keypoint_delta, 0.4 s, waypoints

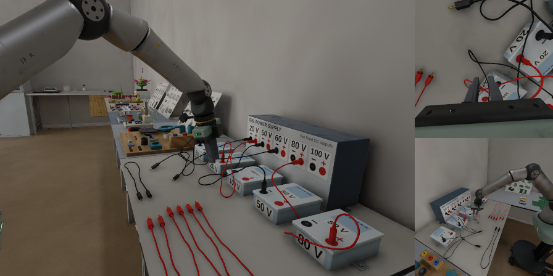R 29 271 787, 24 97 7, 45 -18 87, 19. Base. Camera 375, 1 25 97, 100 -3 0

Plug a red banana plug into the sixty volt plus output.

R519517405430499553449499539 B500500500
